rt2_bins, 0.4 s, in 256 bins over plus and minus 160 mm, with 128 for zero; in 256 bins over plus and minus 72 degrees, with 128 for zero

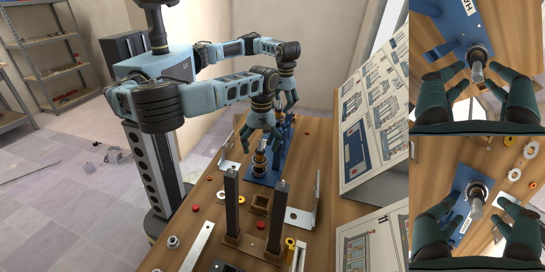R 450 -88 118, 0 0 -100, -90 -45 0, 70, tips 19 -44 131, 19 42 131, -19 35 131, -19 -35 131. L 465 212 120, 0 0 -100, -90 44 0, 40, tips 18 29 131, 19 -28 131, -19 -22 130, -19 22 130. Base. Camera 584 -653 543, -43 72 -55, 89 45 -10

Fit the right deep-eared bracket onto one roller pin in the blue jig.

0 128 128 154 128 128 128 81 128 129 129 128 128 129 128 129 128 128 127 128 126 124 161 128 128 128 170 128 127 128 128 128 128 128 127 128 128 129 128 128 128 128
